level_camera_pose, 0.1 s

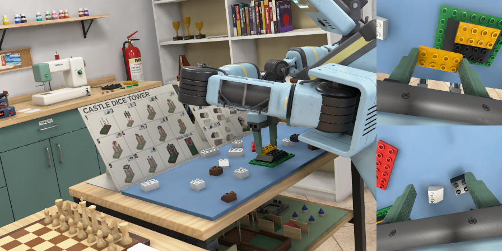R 291 431 1652, 0 100 0, 81 0 58, 78. L 197 432 1406, -1 100 0, 74 1 67, 63. Base. Camera 1328, -3 23 97, 99 12 0
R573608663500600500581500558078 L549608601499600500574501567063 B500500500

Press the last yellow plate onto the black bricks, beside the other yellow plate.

R580608677500600501584500554078 L556611610500600500572500570053
